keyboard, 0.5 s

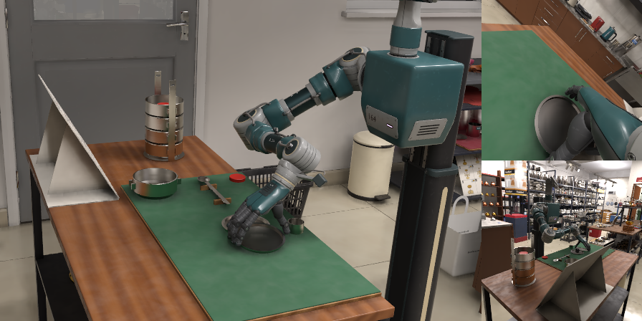R 91 709 1407, -2 100 -1, -85 -3 -53, 96, tips 15 -26 115, 21 119 116, 4 120 117, -12 120 113, -28 116 93. Base. Camera 737, 2 34 94, 100 -5 0

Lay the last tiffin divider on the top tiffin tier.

> a1 f4 i5 j1
